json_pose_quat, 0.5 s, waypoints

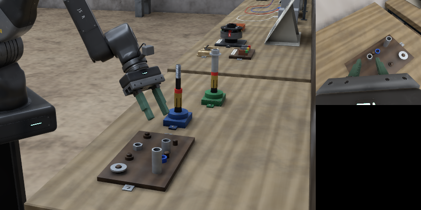R 520 272 114, 62 8 -78, 12 -99 0, 42. Camera 1432 -344 538, -78 53 -34, 56 83 -1
{"arm": {"position": [0.520, 0.272, 0.114], "rotation": [0.021, -0.941, -0.056, -0.332], "gripper": 0.042}}

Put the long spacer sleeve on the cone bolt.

{"arm": {"position": [0.628, 0.194, 0.091], "rotation": [-0.019, -0.940, 0.052, -0.337]}}
